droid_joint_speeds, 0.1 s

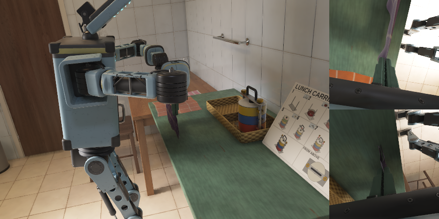R joints 95 43 -95 126 87 -73 -6, 331 -110 1019, -1 22 -98, -100 1 1, 2. L joints 97 48 -98 128 87 -71 -12, 331 138 1018, 1 -22 -97, -100 2 -1, 2. Torso joints 520. Base. Camera 129 -1244 1482, 13 92 -36, 98 -18 -11

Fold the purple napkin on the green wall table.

[-0.12, 0.21, -0.07, 0.09, -0.09, 0.06, -0.07, 0.96, -0.16, -0.20, -0.05, -0.17, -0.05, 0.06, 0.00, 1.00, 0.000, 0.000, 0.000, 0.00]
